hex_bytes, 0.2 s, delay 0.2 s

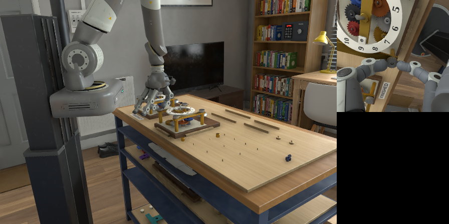R -58 353 1197, 0 100 0, -71 0 -70, 18, tips 0 -23 158, 30 123 158, 0 18 160, -30 122 159. Base. Camera 461, -1 30 95, 100 5 0

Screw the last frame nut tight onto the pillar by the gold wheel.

8008008008007FF9C9FC08008117FB8007F37FF8007E67F48007D981C800800800
